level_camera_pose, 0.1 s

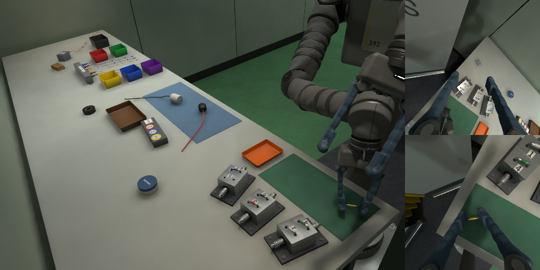R 314 631 493, -8 96 -25, -95 0 31, 31. L 210 348 377, -50 79 -36, -84 -34 43, 70. Camera 667, -7 59 80, 99 11 0
R579658373492596475405500531031 L553587344450579464416466543070

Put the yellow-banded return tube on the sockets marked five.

R569650378491596475405500532000
